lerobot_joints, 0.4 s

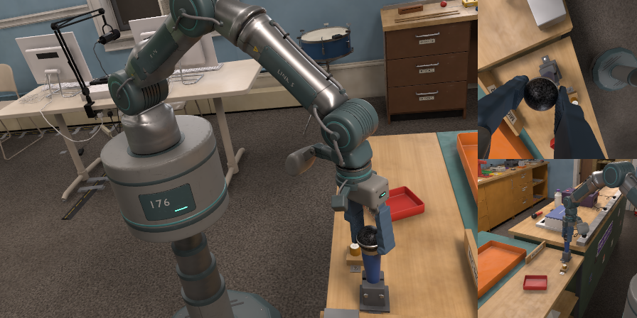R joints -38 53 77 1 50 -83, 552 414 160, -1 2 -100, -87 -50 0, 50. Torso joints 302. Camera 1228 185 751, -88 3 -47, 14 97 -19
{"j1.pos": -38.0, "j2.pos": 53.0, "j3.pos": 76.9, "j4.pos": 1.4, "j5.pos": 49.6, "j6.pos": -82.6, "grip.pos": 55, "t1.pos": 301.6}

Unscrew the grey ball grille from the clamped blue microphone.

{"j1.pos": -36.4, "j2.pos": 54.3, "j3.pos": 74.3, "j4.pos": 0.2, "j5.pos": 51.5, "j6.pos": -137.0, "grip.pos": 45, "t1.pos": 301.6}
